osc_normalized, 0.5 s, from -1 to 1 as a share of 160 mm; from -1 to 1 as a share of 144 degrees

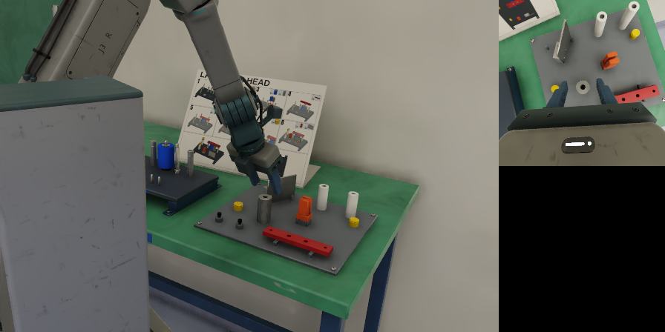R 136 -516 94, 9 -49 -87, -99 -17 0, 56. Base. Camera -563 118 497, 72 -60 -36, -62 -78 5

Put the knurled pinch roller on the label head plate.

[0.001, -0.004, -0.211, 0.000, 0.000, 0.000, 0.10, 0.000, 0.000, 0.000]
